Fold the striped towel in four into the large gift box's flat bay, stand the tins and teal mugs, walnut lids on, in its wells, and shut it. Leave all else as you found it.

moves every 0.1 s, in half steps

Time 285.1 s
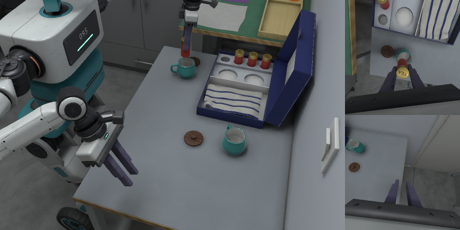C547 R470686366540591487468500405026e376650349 L514702541488599498506499400039e471636599

L624502541503474497500e535484464
L626502542503474497500
L625502540502474496500
L620508539500476497500
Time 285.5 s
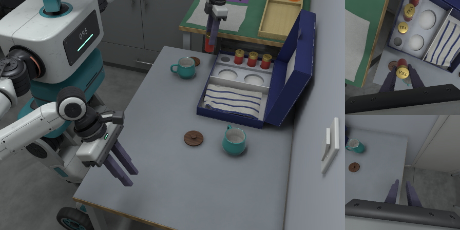C547 R470686366540591487468500405026e376650349 L540702550489599497525499403039e480633589

L610518537500480497500
L584542527502486496500
L556564519503492497500
L533566512
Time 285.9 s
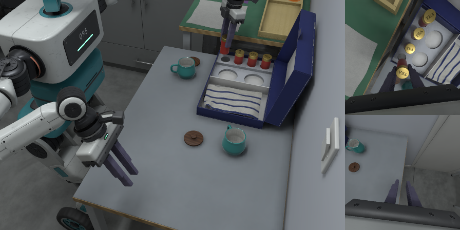C547 R470686366540591487468500405026e376650349 L556711555489599496534500406039e490638577

L519554505
L508530501
L501512502
hold
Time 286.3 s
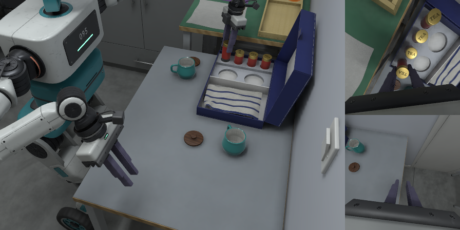C547 R470686366540591487468500405026e376650349 L558717555490599496534500406039e492641574

hold
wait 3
L500502500
L502506499502500499500
L502510499
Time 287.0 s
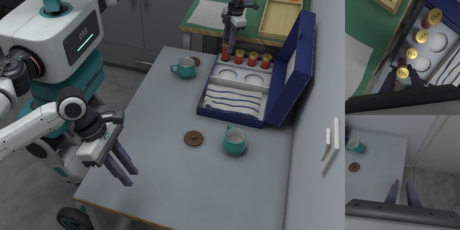C547 R470686366540591487468500405026e376650349 L558718555490599497534500406039e491641574

L500510500
L500508500
L500506500
L500506500
